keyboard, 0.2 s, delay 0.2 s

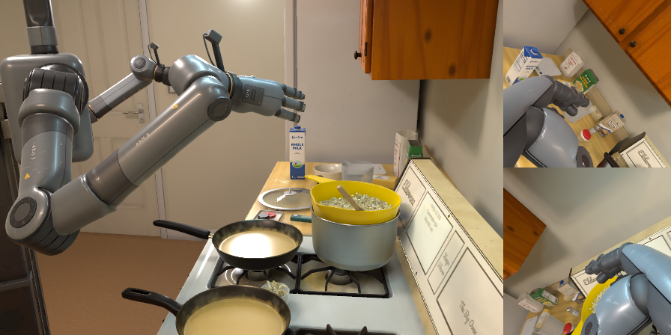R 38 116 931, 18 25 95, 96 19 -23, 96, tips 17 -13 122, 29 106 123, 6 107 125, -18 107 121. L -189 133 1553, 67 24 -70, -68 -19 -71, 96, tips 17 13 122, 29 -106 123, 6 -107 125, -18 -107 121. Base. Camera 1507, -1 28 96, 100 3 0

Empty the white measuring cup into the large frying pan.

B 4 0 -5.6
